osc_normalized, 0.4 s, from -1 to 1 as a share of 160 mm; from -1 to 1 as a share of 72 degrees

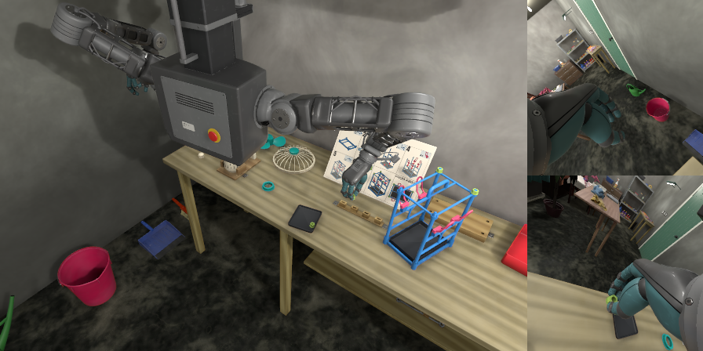R 213 -423 220, 0 0 -100, -92 40 0, 11, tips 15 34 124, 24 60 125, 6 60 125, -10 42 56. L 113 522 453, -1 1 -100, 95 -30 -1, 26, tips 15 -26 124, 24 -68 126, 6 -67 125, -10 -40 66. Base. Camera -733 -682 1078, 64 44 -63, 55 -84 -3

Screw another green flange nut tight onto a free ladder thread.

[0.085, -0.330, 0.292, 0.000, -0.007, 0.223, 1.00, 0.000, 0.000, 0.000, 0.000, 0.000, 0.000, 0.000, 0.000, 0.000, 0.000, 0.000, 0.000, 0.000, 0.000, 0.000, 0.000, 0.000, 0.000, 0.44, 0.000, 0.000, 0.000, 0.000, 0.000, 0.000, 0.000, 0.000, 0.000, 0.000, 0.000, 0.000, 0.000, 0.000, 0.000]
